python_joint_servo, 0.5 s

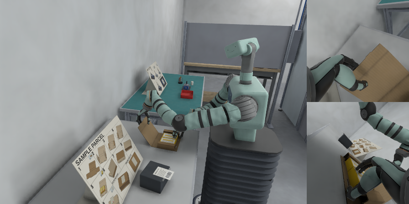R joints 21 35 -49 119 36 -38 19, 374 8 26, 27 41 -87, 47 74 49, 50, tips 13 8 101, 18 70 105, 3 71 105. L joints 70 22 -46 69 78 -106 79, 588 48 119, -26 1 -97, -96 5 26, 33, tips 13 -17 104, 18 -61 105, 4 -62 105. Torso joints 289. Base. Camera 262 1252 787, 20 -90 -38, -97 -23 2
right.servo_j([0.361, 0.609, -0.862, 2.069, 0.628, -0.666, 0.329])
right.gripper.move(0.050)
right.move_thumb(0.013, 0.008, 0.101)
right.move_index(0.018, 0.070, 0.105)
right.move_middle(0.003, 0.071, 0.105)
left.servo_j([1.230, 0.379, -0.797, 1.196, 1.361, -1.843, 1.382])
left.gripper.move(0.033)
left.move_thumb(0.013, -0.017, 0.104)
left.move_index(0.018, -0.061, 0.105)
left.move_middle(0.004, -0.062, 0.105)
torso.move(0.289)
base.move(0.000, 0.000, 0.000)

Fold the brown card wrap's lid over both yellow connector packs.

right.servo_j([0.354, 0.603, -0.868, 2.048, 0.616, -0.642, 0.315])
right.gripper.move(0.061)
right.move_thumb(0.015, -0.004, 0.101)
right.move_middle(0.003, 0.069, 0.105)
left.servo_j([1.153, 0.478, -0.827, 1.583, 1.400, -2.011, 1.675])
left.gripper.move(0.032)
left.move_thumb(0.013, -0.016, 0.104)
left.move_index(0.018, -0.060, 0.105)
left.move_middle(0.003, -0.062, 0.105)
